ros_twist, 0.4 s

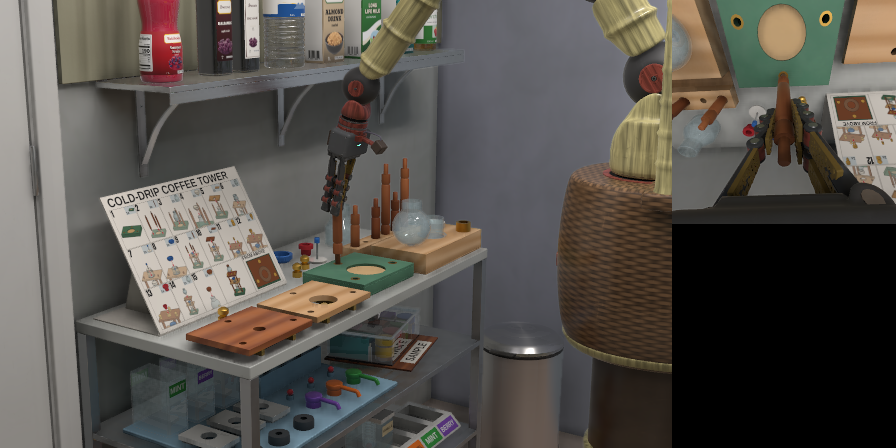R 712 17 170, 24 -4 -97, 13 99 -1, 21. Base. Camera -282 1963 657, 44 -87 -24, -89 -45 0

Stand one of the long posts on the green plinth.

twist: {linear: {x: -0.003, y: -0.001, z: -0.043}, angular: {x: 0.00, y: 0.00, z: 0.00}}
gripper: {position: 0.011}
cmd_vel: {linear: {x: 0.000, y: 0.000}, angular: {z: 0.000}}
